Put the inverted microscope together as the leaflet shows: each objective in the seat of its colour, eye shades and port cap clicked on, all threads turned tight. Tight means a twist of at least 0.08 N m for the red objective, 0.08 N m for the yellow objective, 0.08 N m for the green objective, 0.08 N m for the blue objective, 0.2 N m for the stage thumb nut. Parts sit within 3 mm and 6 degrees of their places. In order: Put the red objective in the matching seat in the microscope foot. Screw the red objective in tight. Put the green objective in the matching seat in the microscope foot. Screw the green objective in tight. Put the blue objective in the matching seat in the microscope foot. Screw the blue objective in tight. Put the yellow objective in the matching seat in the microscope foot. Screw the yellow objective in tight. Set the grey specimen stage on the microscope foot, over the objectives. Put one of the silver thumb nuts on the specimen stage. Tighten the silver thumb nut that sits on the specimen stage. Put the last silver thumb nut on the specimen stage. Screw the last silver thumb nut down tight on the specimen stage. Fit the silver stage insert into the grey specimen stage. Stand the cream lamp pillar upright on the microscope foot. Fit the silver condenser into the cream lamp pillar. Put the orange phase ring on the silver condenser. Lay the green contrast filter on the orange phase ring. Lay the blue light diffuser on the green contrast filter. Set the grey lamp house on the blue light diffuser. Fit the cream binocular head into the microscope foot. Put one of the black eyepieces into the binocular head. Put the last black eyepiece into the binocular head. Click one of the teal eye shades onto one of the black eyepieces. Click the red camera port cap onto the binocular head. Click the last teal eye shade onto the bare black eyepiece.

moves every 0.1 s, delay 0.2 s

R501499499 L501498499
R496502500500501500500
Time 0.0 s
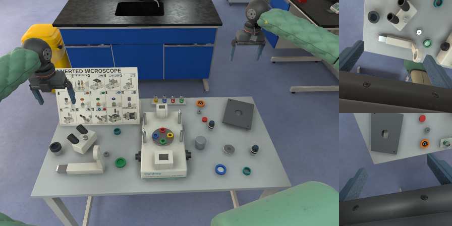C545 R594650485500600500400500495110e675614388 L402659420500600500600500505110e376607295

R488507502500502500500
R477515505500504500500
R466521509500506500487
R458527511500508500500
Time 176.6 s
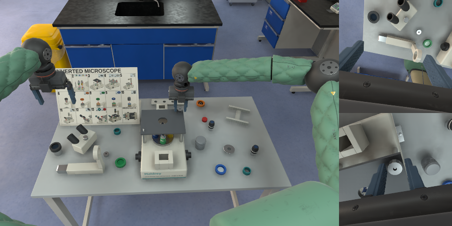C545 R523701454500600500598500518034e636616403 L402659420500600500600500505110e376606295

R501498499500447501500
R502499499500446500500e499521508
R501499499500447500500
R500499499500447500500
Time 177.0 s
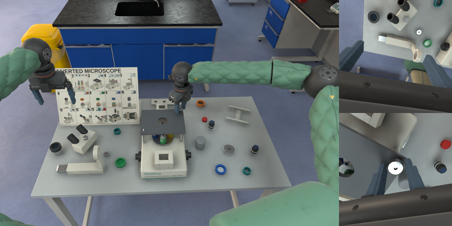C545 R523701454500600500556500583034e639623405 L402659420500600500600500505110e376606295

R501499499500446500500e497519507
R501498499500446500500
R501498499499447500500
R501499499499447500500e495519506
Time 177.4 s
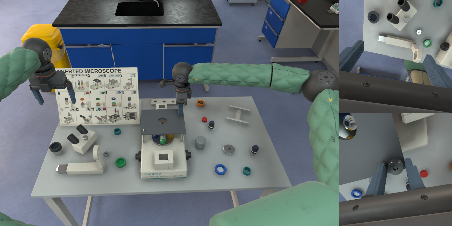C545 R522701454500600501482500598034e640629407 L402659420500600500600500505110e376606295

R502499499500446500500
R501498499500445500500
R501499499500446500500e495516505
R501498499500446500500
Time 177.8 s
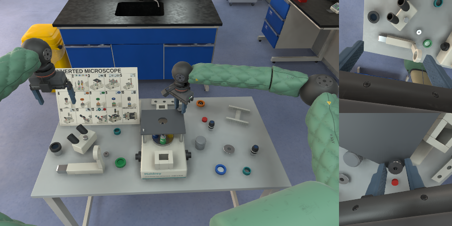C545 R522701454500600500413500549034e641635409 L402659420500600500600500505110e376606295

R501499499500446500500
R501499499500445500500e494514504
R501498499500447500500
R501498499500446500500
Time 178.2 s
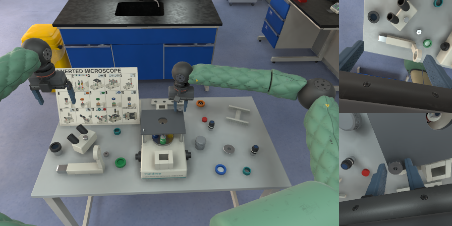C545 R522701454500600500402500483034e642639410 L402659420500600500600500505110e376606295

R501499498500448500500
R501499499500458500500e493509503
R501498499500469500480
R501498499500483500500
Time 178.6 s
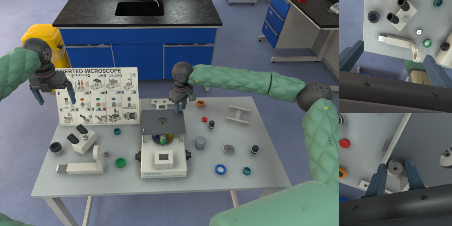C545 R522701454500600500437500422034e642643410 L402659420500600500600500505110e376606295

hold
R501499499500499500500
hold
hold
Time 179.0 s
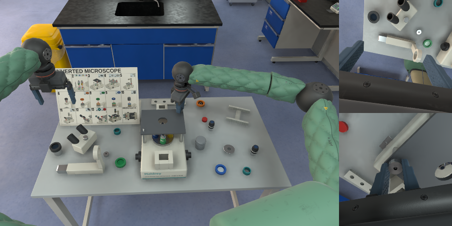C545 R522701454500600500450500413023e642643410 L402659420500600500600500505110e376606295

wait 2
R501499499500513500500
R501499499500528500500
R501499499500541500500
R501499499500550500500e493495500
R501499499500554500500
